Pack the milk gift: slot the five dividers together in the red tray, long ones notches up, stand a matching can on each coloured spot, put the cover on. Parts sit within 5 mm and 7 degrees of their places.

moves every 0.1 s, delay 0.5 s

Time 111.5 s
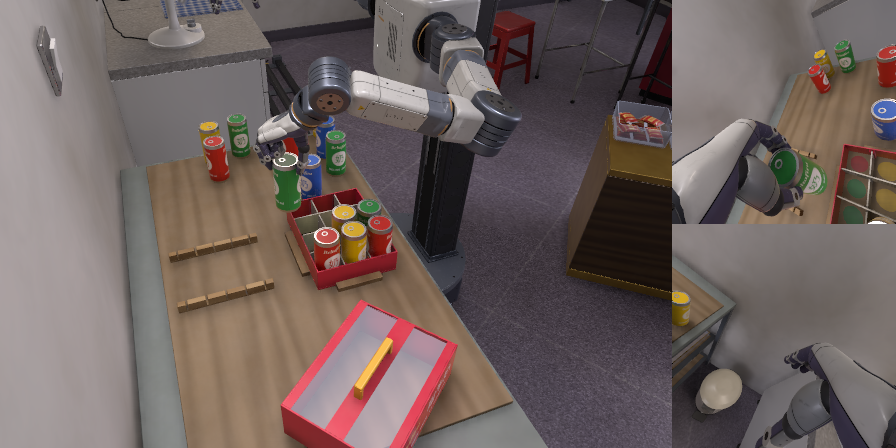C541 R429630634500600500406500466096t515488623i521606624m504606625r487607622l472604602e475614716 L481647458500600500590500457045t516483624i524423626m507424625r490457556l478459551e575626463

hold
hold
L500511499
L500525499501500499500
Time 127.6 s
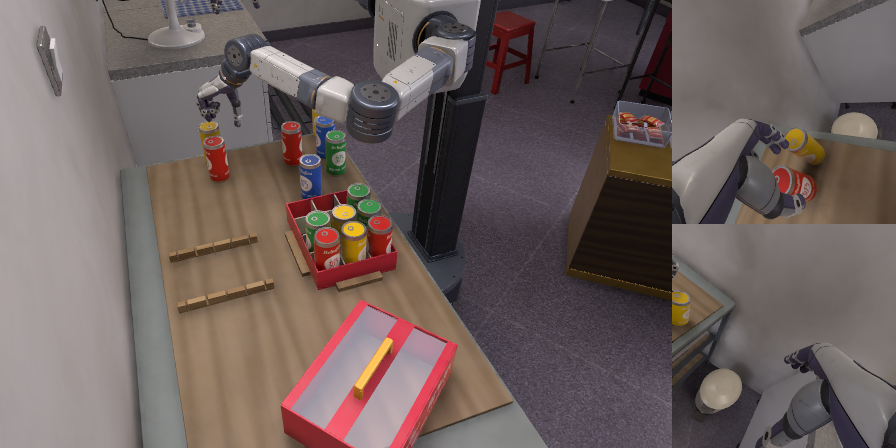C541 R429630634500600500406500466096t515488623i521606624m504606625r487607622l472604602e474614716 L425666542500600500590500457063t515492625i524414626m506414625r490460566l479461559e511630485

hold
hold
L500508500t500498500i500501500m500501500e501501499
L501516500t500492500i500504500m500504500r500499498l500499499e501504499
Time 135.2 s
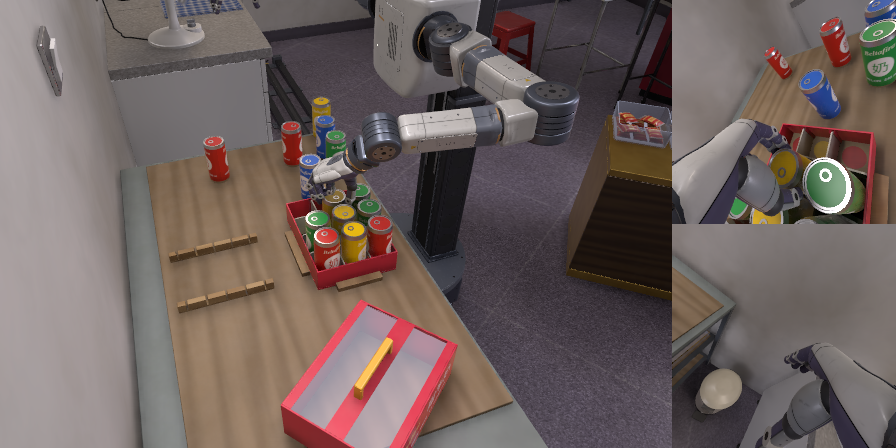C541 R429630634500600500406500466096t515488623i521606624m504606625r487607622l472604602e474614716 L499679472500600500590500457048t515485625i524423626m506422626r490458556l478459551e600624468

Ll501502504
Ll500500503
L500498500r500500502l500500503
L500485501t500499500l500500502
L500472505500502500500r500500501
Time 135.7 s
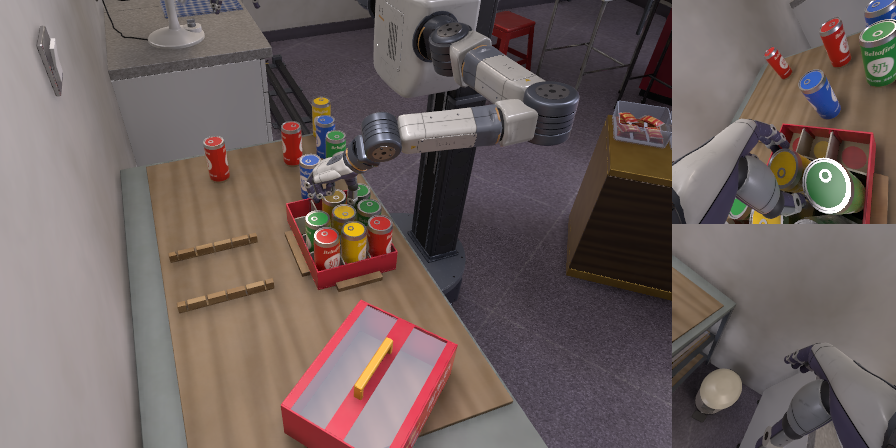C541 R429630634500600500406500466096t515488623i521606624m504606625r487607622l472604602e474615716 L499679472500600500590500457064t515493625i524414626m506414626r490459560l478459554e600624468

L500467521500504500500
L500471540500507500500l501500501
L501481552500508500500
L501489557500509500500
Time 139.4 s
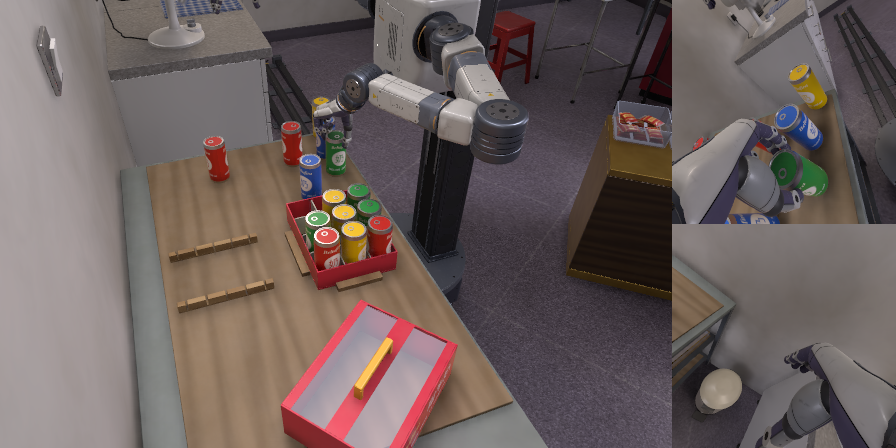C541 R429630634500600500406500466096t515488623i521606624m504606625r487607622l472604602e475614716 L500679536500600500570500429048t515487625i524424626m506424625r490460566l479461560e577631463

L500480499499499500500i499512498r500500497
L499465497499497500500r500500497l500500498
L498452493500495500500i499511498r500500497l500500498
L497448486500494500500
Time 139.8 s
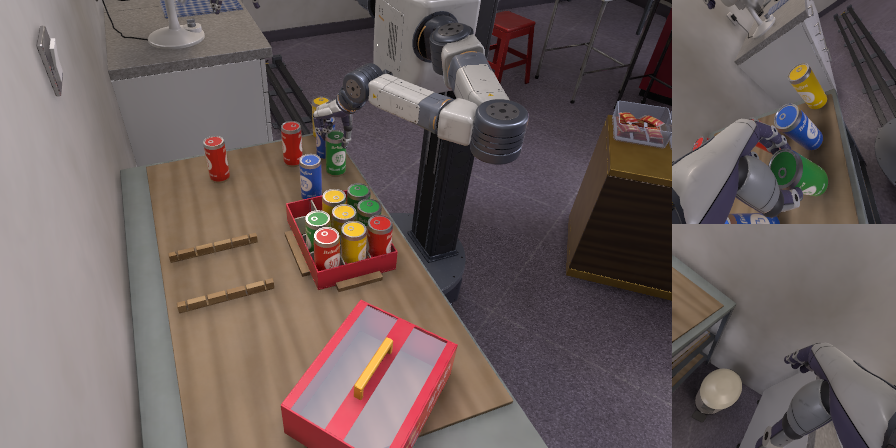C541 R430630634500600500406500466096t515488623i521606624m504606625r487607622l472604602e475614716 L500679536500600500570500429045t515483624i524423626m506423625r490460563l479461557e577631463

L495450478500494500500r500499497l500499498
L493458469500494500500
L491465460500494500500
L490474453500494500500r500499499l500499498
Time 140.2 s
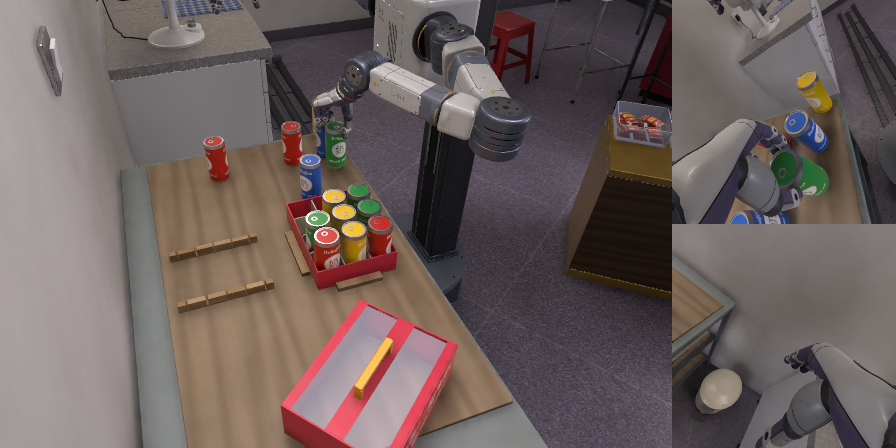C541 R429630634500600500406500466096t515488623i521606624m504606625r487607622l472604602e475614716 L500667535500600500573500431045t515484624i524424626m506424625r490460560l479460554e577628463

L489482449500494500500
L489490447500494500500
L489496447500494500500t502481496r499499499
L489499447500494500500
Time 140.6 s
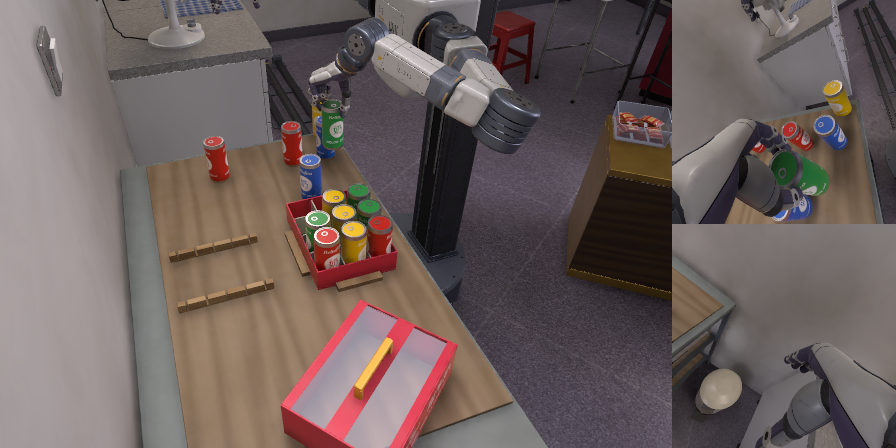C541 R429630634500600500406500466096t515488623i521606624m504606625r487607622l472604602e475614716 L497649523500600500578500438045t515484624i524424626m506424625r490459557l479459552e580625463

L488500446499494500500
L488501446499494500500
L488501447499494500500e495499500
L490503452499494500500e495498500
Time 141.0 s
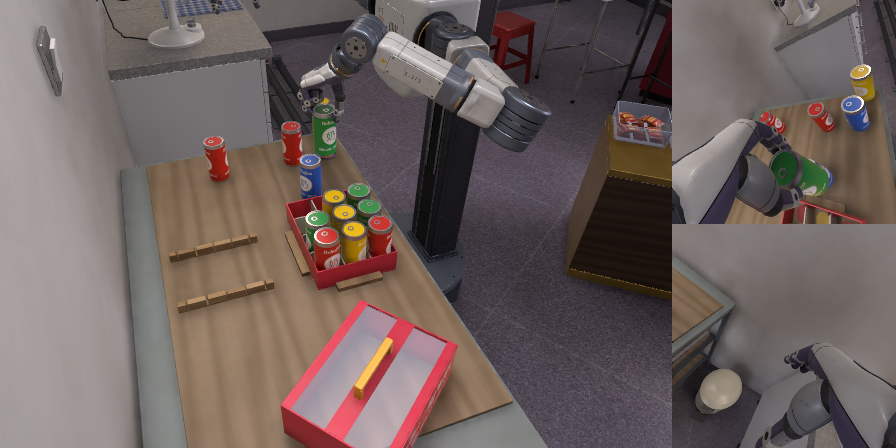C541 R429630634500600500406500466096t515488623i521606624m504606625r487607622l472604602e475614716 L492644501500600500583500445045t515484624i524424626m506424625r490458557l478458551e584625464

L492505461499495500500e495499500
L495505476500497500500e496501500
L498502490e498500500
hold
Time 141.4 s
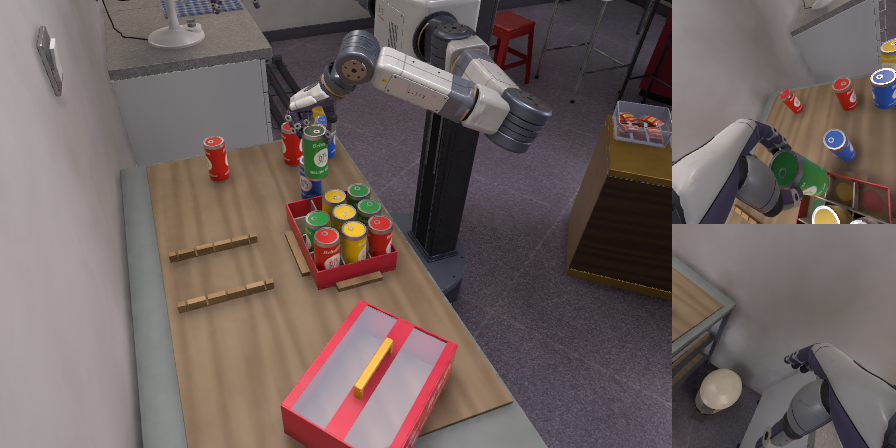C541 R429630634500600500406500466096t515488623i521606624m504606625r487607622l472604602e475614716 L488645479500600500588500452045t515484624i524424626m506424625r490458556l478458551e584625464

L500499500499499500500
hold
hold
L500510501499500501500
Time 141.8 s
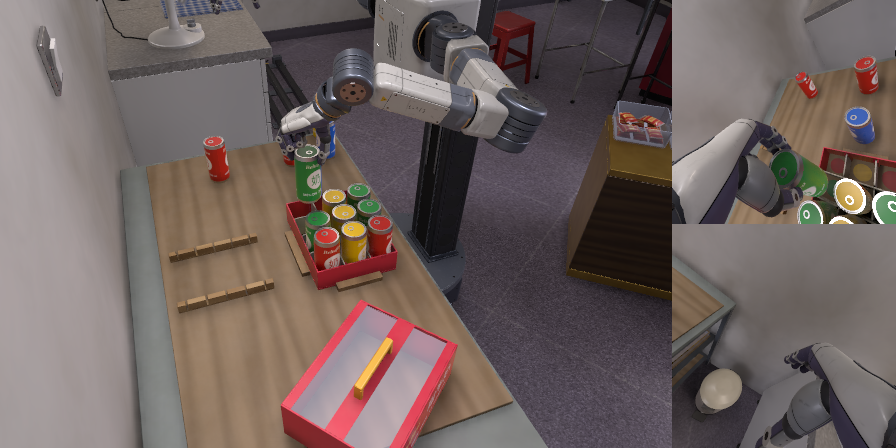C541 R429630634500600500406500466096t515488623i521606624m504606625r487607622l472604602e475614716 L485647468500600501590500456045t516484624i524424626m506424625r490458556l478458551e582625464

L500523500
L501535500
L501538500500500501500
L501533500
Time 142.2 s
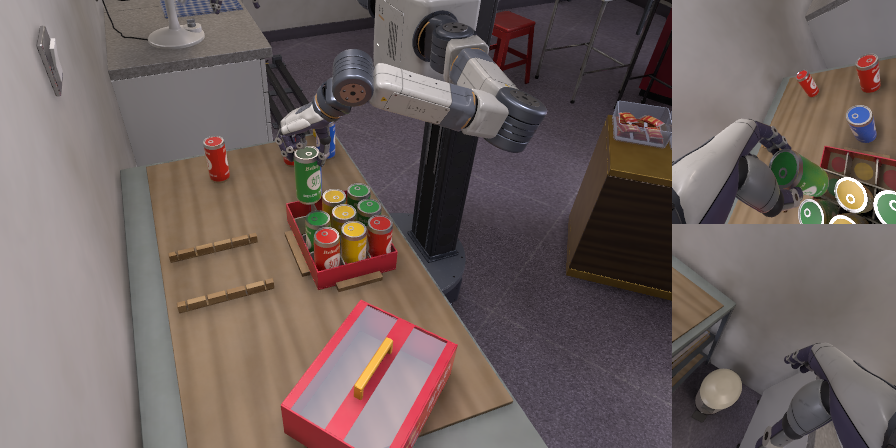C541 R429630634500600500406500466096t515488623i521606624m504606625r487607622l472604602e475614716 L485647468500600500590500457045t516484624i524424626m506424625r490458556l478458551e582625464

L500524500
L500517500
L500516500
L500520500
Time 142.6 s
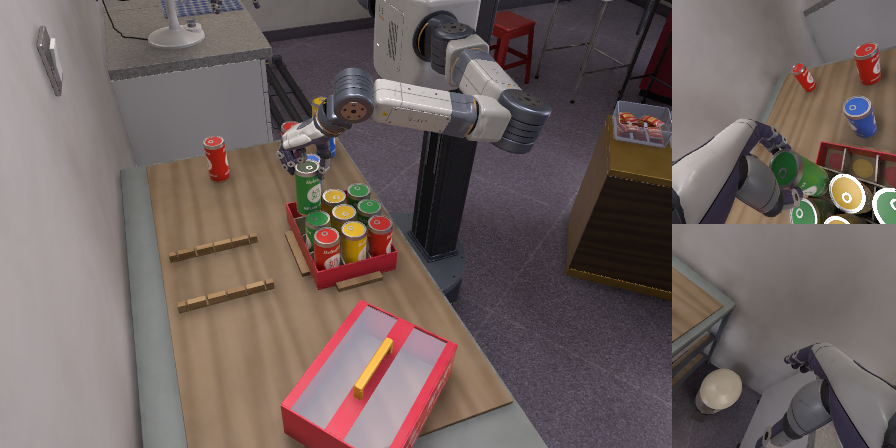C541 R429630634500600500406500466096t515488623i521606624m504606625r487607622l472604602e475614716 L485660467499600499590500457045t516484624i524424626m506424625r490458556l478458551e586626464

L500524500
L501522500
L501517501
L500508501
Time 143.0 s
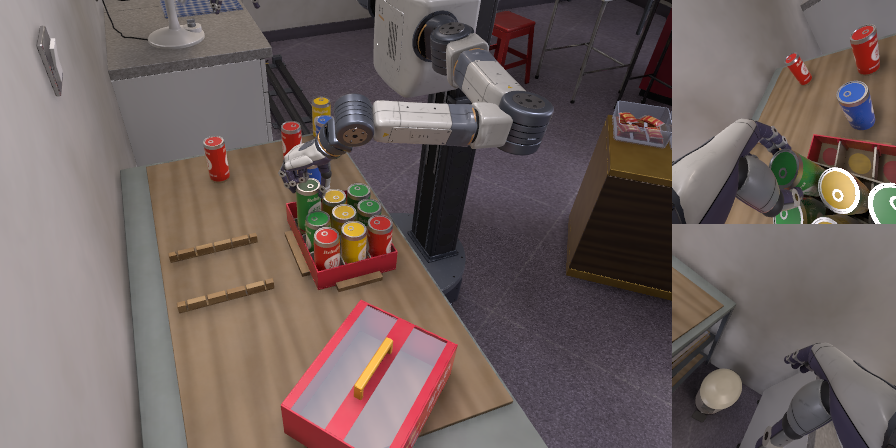C541 R429630634500600500406500466096t515488623i521606624m504606625r487607622l472604602e475614716 L485669467499600499590501457045t516484624i524424626m506424625r490458556l478458551e587627464

hold
L500500500
hold
hold
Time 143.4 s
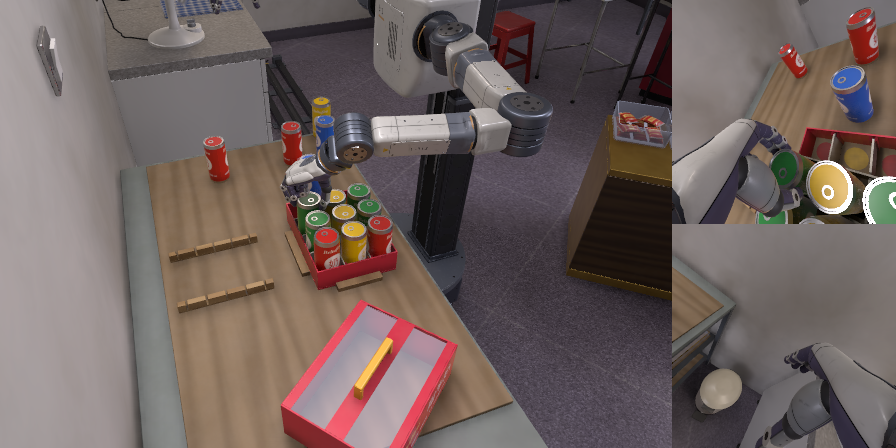C541 R429630634500600500406500466096t515488623i521606624m504606625r487607622l472604602e475614716 L485678467499600499590501457045t516484624i524424626m506424625r490458556l478458551e587628465

Lt501490499i499505499m500505499
Lt499500500i500500501m500501500
Lt500502500i500498500m500498500
Lt500504500i500496500m500496500
Lt500508500i500490499m500490500r500501502l500501501
Lt500508500r501503503l501503503
Lt500504500i500495500m500494500r500501506l501502505
Lr500501504
Lt500499500r500500503l500500502
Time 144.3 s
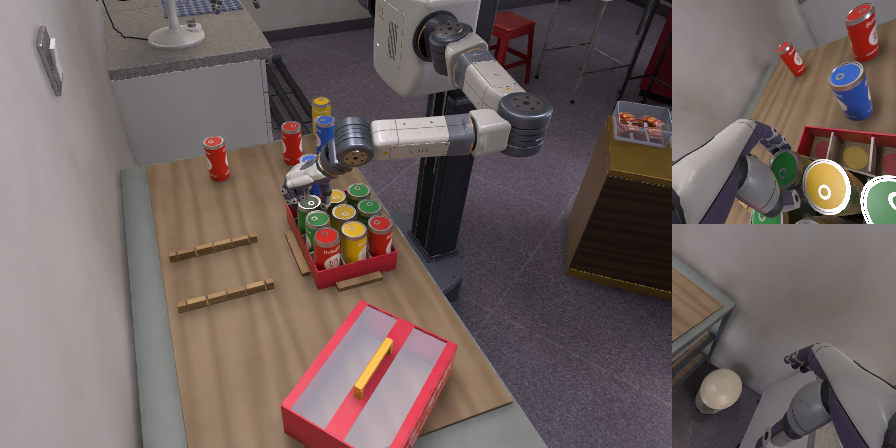C541 R429630634500600500406500466096t515488623i521606624m504606625r487607622l472604602e475614716 L485678468499600499590501457049t515486624i524422626m506423626r490458556l478458551e587628465

Lr500500502l500500503
L500493500r500500502
L500479500r500500502l500500503
L498470508r500500502
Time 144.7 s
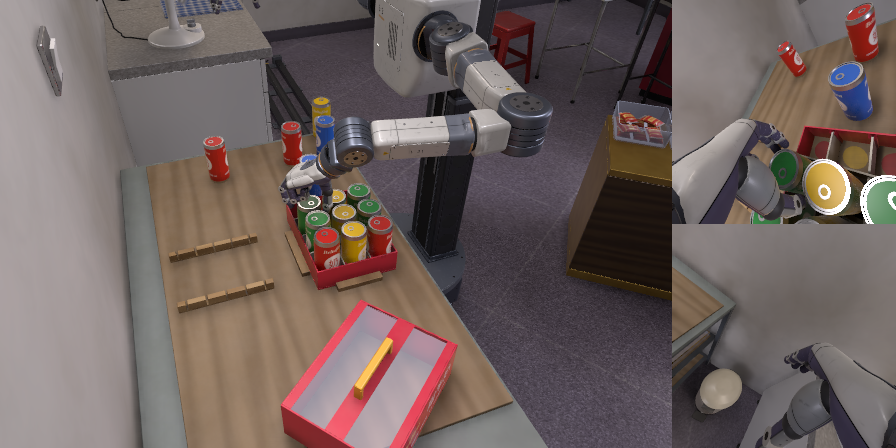C541 R429630634500600500406500466096t515488623i521606624m504606625r487607622l472604602e475614716 L485678468499600499590501457065t515493624i524413625m506414626r490460560l479461554e587628465

L496469523r500500502
L493475538r500500502l501500501
L491485548
L490493553501500499500
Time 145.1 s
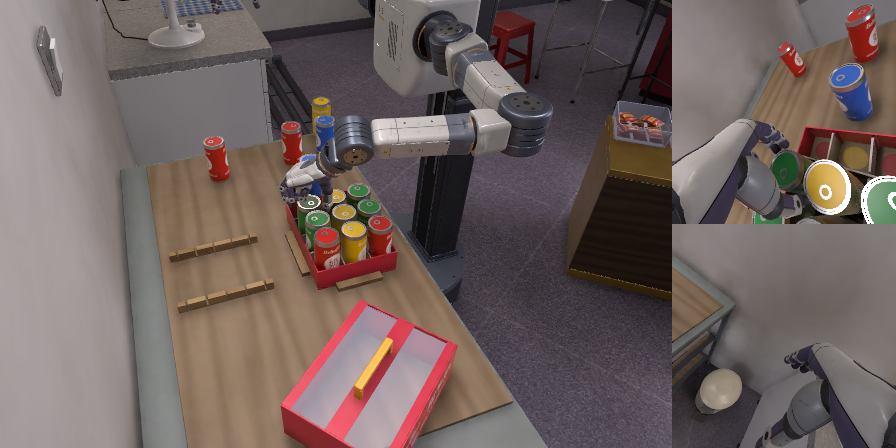C541 R429630634500600500406500466096t515488623i521606624m504606625r487607622l472604602e475614716 L485675467499600499590501457064t515493624i524414626m506414626r490460564l478461558e587628465

L490498555e480500496
L490499555e478499496
L490499555
L490499556
